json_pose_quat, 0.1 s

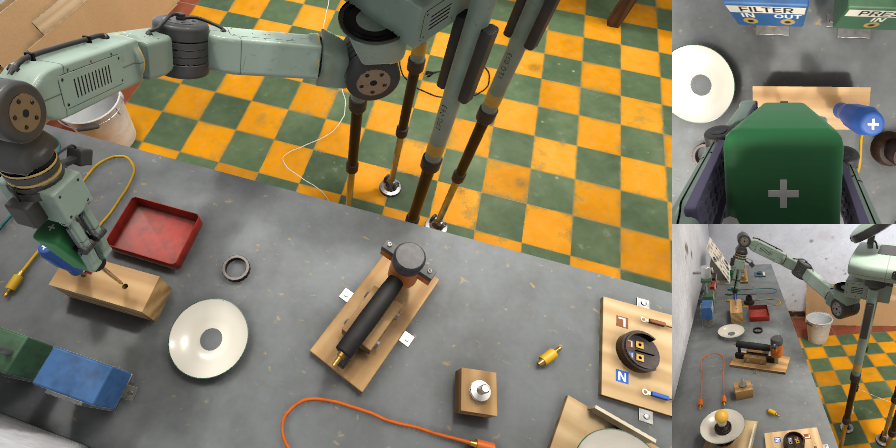R 853 7 229, 21 15 -97, 53 -85 -1, 42. Base. Camera 750 466 824, -32 -34 -89, -74 68 0
{"arm": {"position": [0.853, 0.007, 0.229], "rotation": [0.041, -0.953, -0.273, -0.125], "gripper": 0.042}, "base": [0.000, 0.000, 0.000]}

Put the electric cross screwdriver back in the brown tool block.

{"arm": {"position": [0.853, 0.007, 0.228], "gripper": 0.032}}
